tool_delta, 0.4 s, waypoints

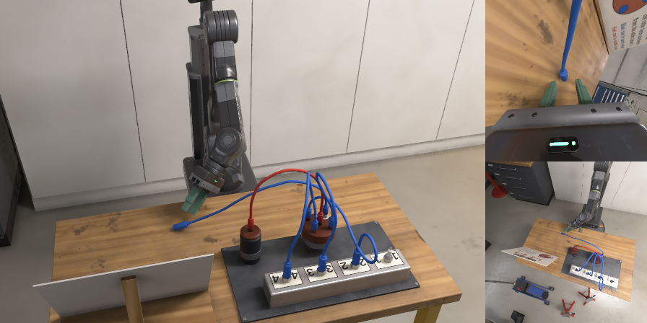R -148 984 1105, -52 67 -53, -38 -73 -56, 37. Base. Camera 1043, 0 59 80, 100 0 0

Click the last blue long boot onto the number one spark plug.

R496508526539495460497 B500500500
